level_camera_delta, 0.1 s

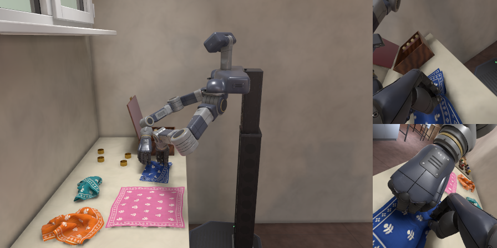R -216 689 1494, 0 100 0, 2 0 -100, 0, tips 17 33 123, 21 46 124, 4 45 125, -12 47 122, -27 49 109. L -117 690 1497, 0 100 0, 2 0 -100, 0, tips 15 -34 123, 21 -48 125, 3 -46 125, -13 -47 122, -28 -49 110. Base. Camera 1542, 0 29 96, 100 0 0

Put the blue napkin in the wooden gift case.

R500479500501500500500t503535482i497479489m501491494r500501500l500501500 L501479500500500500500t505465483i497522488m502510494r500499500l500499500 B500500500
